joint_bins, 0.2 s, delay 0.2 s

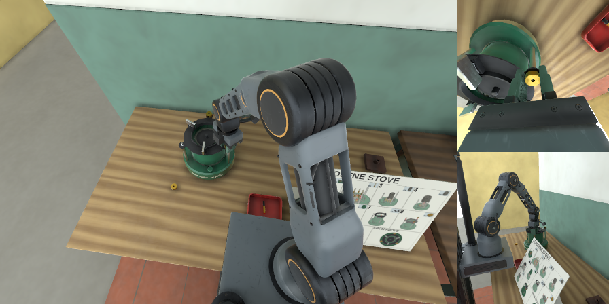R joints -34 33 109 0 39 79, 421 246 188, 0 0 -100, -70 -72 1, 24. Torso joints 587. Base. Head 9 58. Camera 8 177 820, 52 8 -85, 16 -99 0

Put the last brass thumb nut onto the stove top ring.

128 128 128 128 128 128 109 128 128 128 128 128 128
